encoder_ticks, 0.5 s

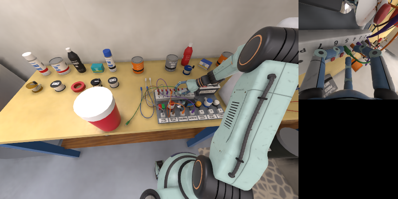R joints 26 36 105 56 61 -141, 493 -42 72, 20 69 -70, 18 67 72, 30, tips 0 -21 146, 21 12 147, -21 12 147. Torso joints 317. Base. Head -5 55. Camera 41 204 638, 57 -5 -82, -9 -100 0
2339,2459,3239,2690,2746,447,30,0,-21,146,21,12,147,-21,12,147,317,0,0,2048,1992,2673

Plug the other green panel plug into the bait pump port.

2339,2454,3239,2687,2748,452,29,0,-22,147,20,11,147,-20,11,147,317,0,0,2048,1992,2673
